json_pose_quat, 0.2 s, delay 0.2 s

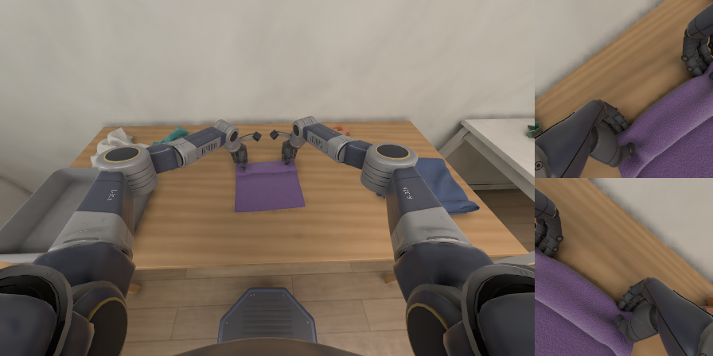R 680 -88 821, -27 6 -96, 95 14 -26, 11, tips 16 38 121, 21 62 124, 4 65 124, -13 64 122, -27 66 109. L 661 106 821, -26 -10 -96, -97 0 26, 24, tips 16 -27 124, 21 -66 125, 4 -67 125, -13 -65 122, -28 -67 109. Base. Head 0 52. Camera 110 0 1426, 62 0 -79, 0 -100 0
{"right": {"position": [0.680, -0.088, 0.821], "rotation": [0.122, -0.651, -0.746, 0.068], "gripper": 0.011, "thumb": [0.016, 0.038, 0.121], "index": [0.021, 0.062, 0.124], "middle": [0.004, 0.065, 0.124], "ring": [-0.013, 0.064, 0.122], "little": [-0.027, 0.066, 0.109]}, "left": {"position": [0.661, 0.106, 0.821], "rotation": [0.126, 0.706, -0.694, -0.059], "gripper": 0.024, "thumb": [0.016, -0.027, 0.124], "index": [0.021, -0.066, 0.125], "middle": [0.004, -0.067, 0.125], "ring": [-0.013, -0.065, 0.122], "little": [-0.028, -0.067, 0.109]}, "base": [0.000, 0.000, 0.000], "head": [-0.002, 0.902]}

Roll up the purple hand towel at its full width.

{"right": {"position": [0.683, -0.087, 0.820], "rotation": [0.137, -0.647, -0.744, 0.093], "gripper": 0.000, "thumb": [0.016, 0.046, 0.119], "index": [0.020, 0.056, 0.123], "middle": [0.004, 0.061, 0.124], "ring": [-0.013, 0.060, 0.122], "little": [-0.027, 0.063, 0.109]}, "left": {"position": [0.664, 0.107, 0.820], "rotation": [0.145, 0.701, -0.693, -0.079], "gripper": 0.000, "thumb": [0.017, -0.044, 0.120], "index": [0.021, -0.055, 0.123], "middle": [0.004, -0.061, 0.124], "ring": [-0.013, -0.059, 0.122], "little": [-0.028, -0.061, 0.109]}, "head": [0.000, 0.902]}
